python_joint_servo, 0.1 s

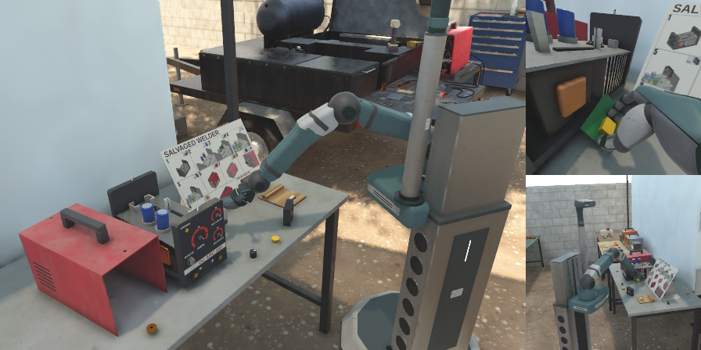R joints -77 60 77 -8 43, 196 740 32, -32 42 -85, 72 69 7, 40, tips 15 19 124, 21 73 125, 4 74 125. Torso joints 568. Base. Camera -927 912 816, 85 -27 -46, -32 -95 -2
arm.servo_j([-1.344, 1.048, 1.347, -0.134, 0.751])
arm.gripper.move(0.040)
arm.move_thumb(0.015, 0.019, 0.124)
arm.move_index(0.021, 0.073, 0.125)
arm.move_middle(0.004, 0.074, 0.125)
torso.move(0.568)
base.move(0.000, 0.000, 0.000)

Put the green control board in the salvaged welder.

arm.servo_j([-1.345, 1.050, 1.347, -0.136, 0.752])
arm.gripper.move(0.039)
arm.move_thumb(0.015, 0.020, 0.124)
arm.move_index(0.021, 0.074, 0.125)
arm.move_middle(0.004, 0.075, 0.125)
